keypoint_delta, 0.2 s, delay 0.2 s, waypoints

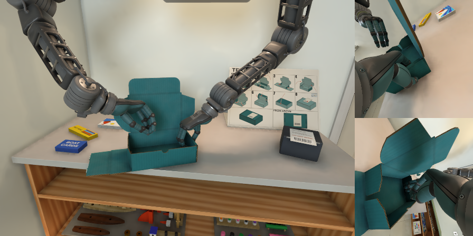R -92 276 589, 58 80 -12, 50 -23 84, 0, tips 14 46 123, 21 53 125, 4 51 124, -12 50 122. L 47 365 673, -6 100 -1, 97 6 24, 4, tips 15 -41 122, 21 -59 125, 4 -60 124, -12 -60 121. Base. Camera 387, 1 36 93, 100 -2 0

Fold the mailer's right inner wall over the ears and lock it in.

R560480499429531494438536489t500497500i501498500m499501501r500500500 L500501500496499499505500501t502476489i499517492m500506497r500503499 B500500500
